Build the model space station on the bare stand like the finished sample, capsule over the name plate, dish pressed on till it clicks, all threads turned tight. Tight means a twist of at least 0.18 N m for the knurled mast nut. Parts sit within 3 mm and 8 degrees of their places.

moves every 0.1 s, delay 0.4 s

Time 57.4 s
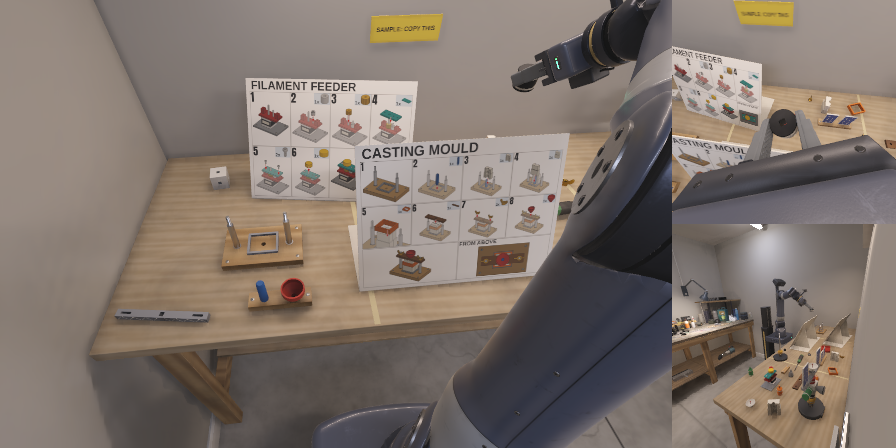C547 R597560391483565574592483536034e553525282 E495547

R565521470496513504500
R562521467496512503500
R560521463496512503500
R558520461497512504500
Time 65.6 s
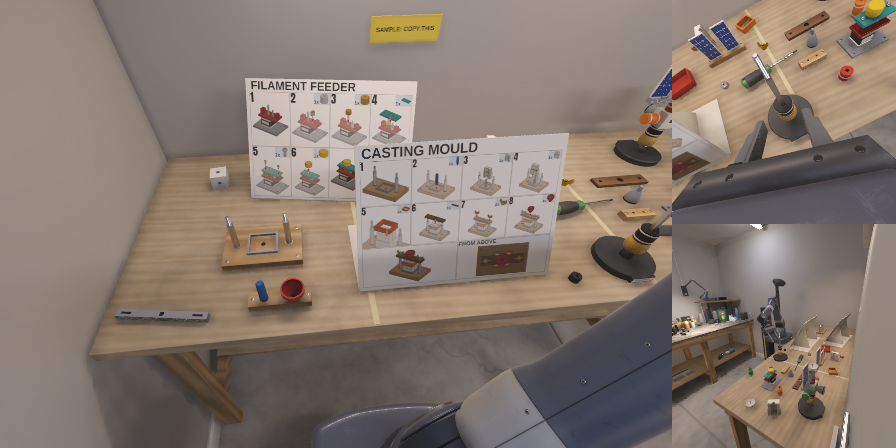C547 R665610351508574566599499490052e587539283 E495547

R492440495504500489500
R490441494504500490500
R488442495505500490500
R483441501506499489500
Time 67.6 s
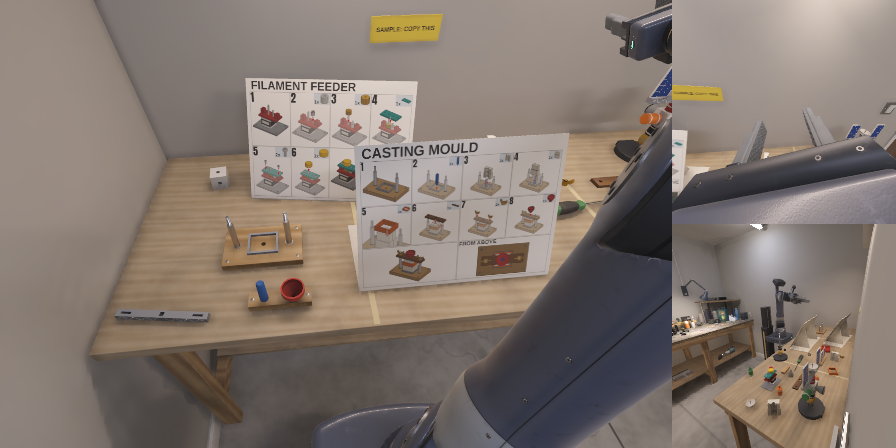C547 R617533405510508599591459494055e556526284 E495547

R451504532505498507503
R449509529503499507500
R449513526500499507500
R448516522498498507500
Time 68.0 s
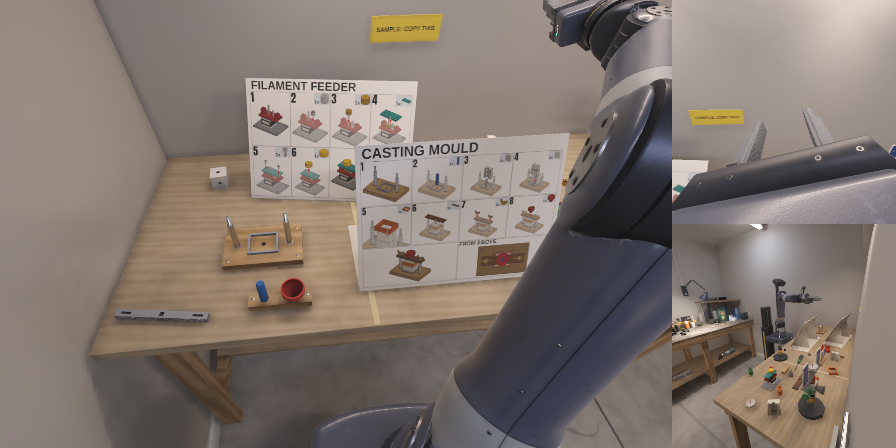C547 R598532421506497600594466493055e553527290 E495547

R448520519497498507500
R448523517495498506500
R447523514494498506500
R447524510494498506500
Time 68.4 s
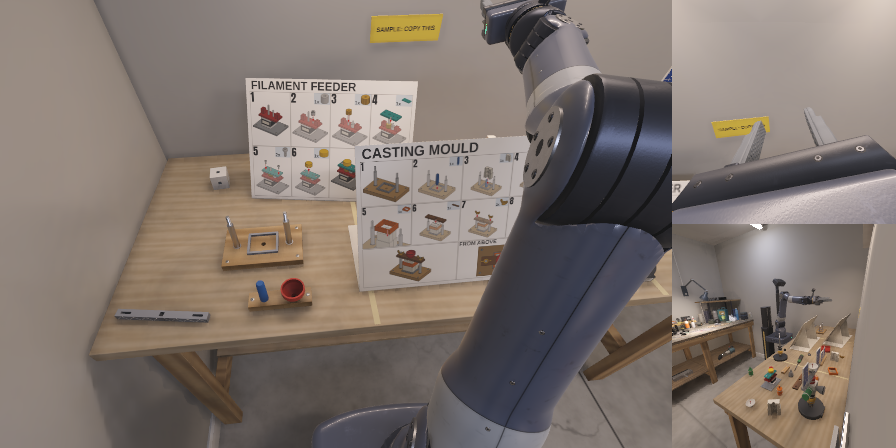C547 R576537433504496600597477495058e548528295 E495547

R447525507493498505500
R446526505493498504500
R445525503493498504503
R445525499493498504500
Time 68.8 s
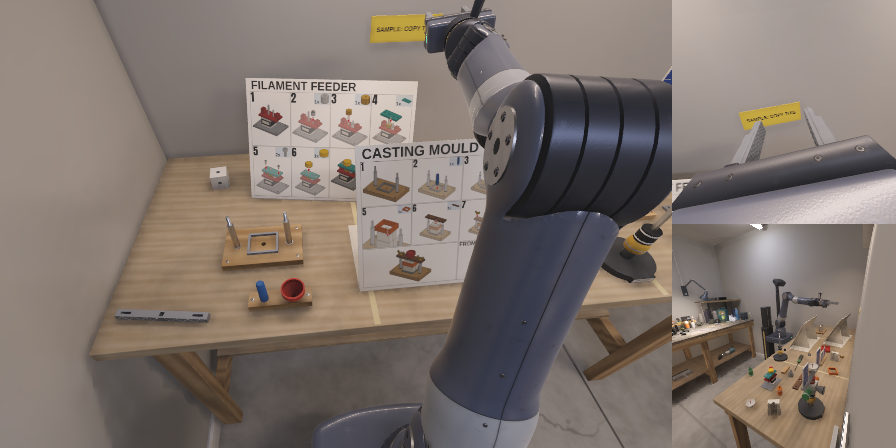C547 R553547440502505600599486499058e542529299 E495547

R445525496494498504500
R445525493494498503500
R446525491493499503500
R447525488493499502500
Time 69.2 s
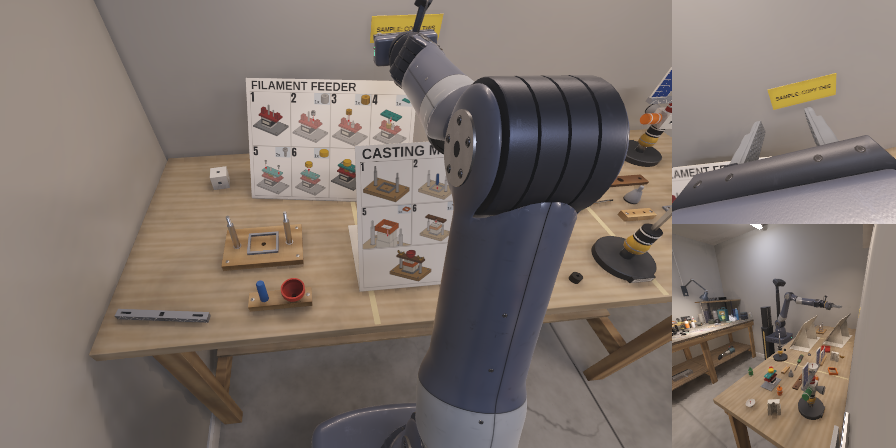C547 R530558442499516599600492503061e536531302 E495547

R448526485492498502500
R449527482492498501500
R450527480491498501500
R451528477490497500500
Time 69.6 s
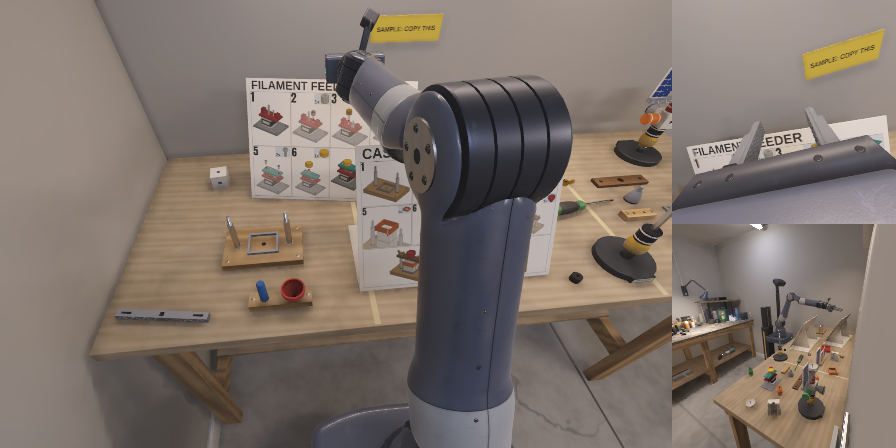C547 R506569439496525597600497505061e528532303 E495547

R454528474490496500500
R455529471489496499500
R459527472490496498500
R475517482493498499500
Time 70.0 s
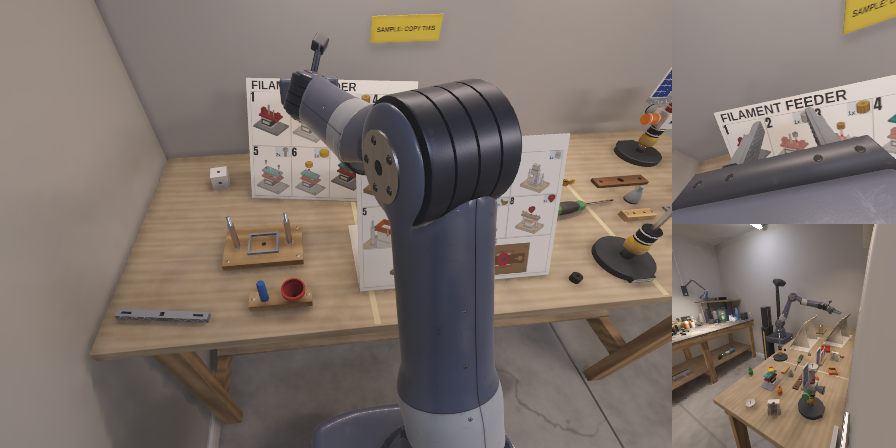C547 R484581431493538592600499508061e520533303 E495547

R492506493
hold
hold
hold
